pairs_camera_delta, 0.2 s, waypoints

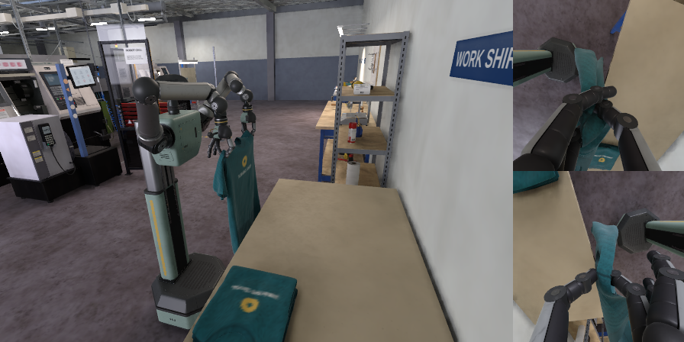R -150 -77 1295, 7 94 35, -89 -10 45, 0, tips 0 -8 143, 23 78 145, 0 5 144, -23 78 145. L -40 -208 1628, 7 93 36, 99 -2 -14, 0, tips 0 -10 139, 23 15 139, 0 -19 153, -23 13 140. Base. Camera 822, -3 -93 -36

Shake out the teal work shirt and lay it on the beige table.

R: position x=+1 y=+18 z=+7 rotation rx=+0.0 ry=+0.0 rz=+0.1 thumb thumb_x=+0 thumb_y=+25 thumb_z=-16 index index_x=+0 index_y=+0 index_z=+0 middle middle_x=+0 middle_y=-37 middle_z=-29 ring ring_x=+0 ring_y=+0 ring_z=+0 | L: position x=+1 y=+18 z=+7 thumb thumb_x=+0 thumb_y=-15 thumb_z=-12 index index_x=+0 index_y=+0 index_z=-1 middle middle_x=+0 middle_y=+37 middle_z=-17 ring ring_x=+0 ring_y=+1 ring_z=-2 | base forward=+0 left=+0 turn_left=+0.0
